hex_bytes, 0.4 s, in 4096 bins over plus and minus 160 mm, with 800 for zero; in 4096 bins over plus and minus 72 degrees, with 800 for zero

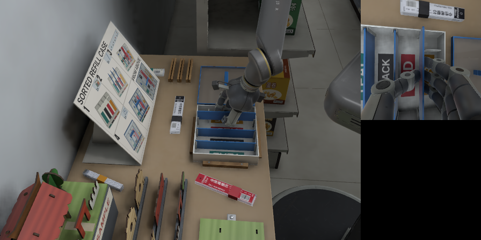R 116 843 841, -32 93 20, 14 -16 98, 0, tips 0 -12 174, 30 10 178, 0 10 178, -30 9 177. Base. Camera 894, -3 71 70, 100 4 0

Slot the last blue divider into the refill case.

7D07EE884800800800FFF800800800800800800800800800800800800800800800
